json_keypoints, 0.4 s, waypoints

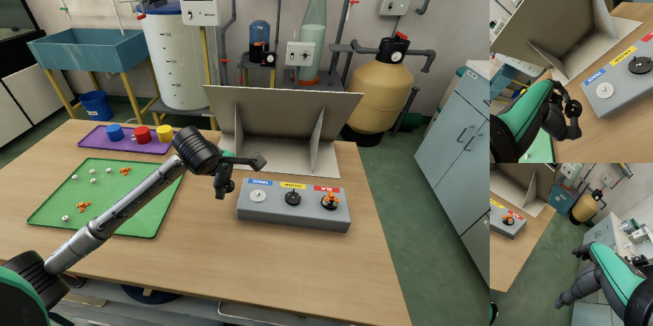R 381 -321 257, -1 0 -100, 100 0 -1, 96, tips 15 -12 123, 21 106 124, 4 106 125, -13 107 122, -28 104 102. L 472 196 96, 0 2 -100, -99 -12 0, 22, tips 16 -21 107, 17 -71 108, 6 -45 63, -10 -43 56, -22 -42 51. Base. Head 17 39. Camera 103 25 532, 71 23 -66, 30 -96 -1
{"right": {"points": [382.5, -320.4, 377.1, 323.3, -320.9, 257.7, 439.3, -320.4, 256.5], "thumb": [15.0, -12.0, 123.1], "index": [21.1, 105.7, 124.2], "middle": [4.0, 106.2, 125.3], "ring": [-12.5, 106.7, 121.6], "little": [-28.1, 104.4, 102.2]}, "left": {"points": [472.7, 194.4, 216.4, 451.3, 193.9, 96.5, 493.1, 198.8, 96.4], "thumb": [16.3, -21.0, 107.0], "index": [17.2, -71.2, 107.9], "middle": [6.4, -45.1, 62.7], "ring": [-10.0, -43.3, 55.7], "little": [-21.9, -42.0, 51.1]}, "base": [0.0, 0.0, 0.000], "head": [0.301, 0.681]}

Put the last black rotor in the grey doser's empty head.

{"right": {"points": [381.4, -320.0, 377.9, 323.4, -320.1, 258.0, 439.4, -320.0, 257.9], "thumb": [14.9, -11.9, 123.1]}, "left": {"points": [496.5, 122.2, 205.3, 483.2, 125.2, 85.3, 509.9, 121.2, 85.3], "thumb": [16.2, -25.0, 105.7], "index": [17.8, -66.0, 106.3], "middle": [6.5, -45.1, 62.6], "ring": [-10.1, -43.6, 55.4], "little": [-21.1, -41.2, 51.0]}, "base": [0.0, 0.0, -0.001]}
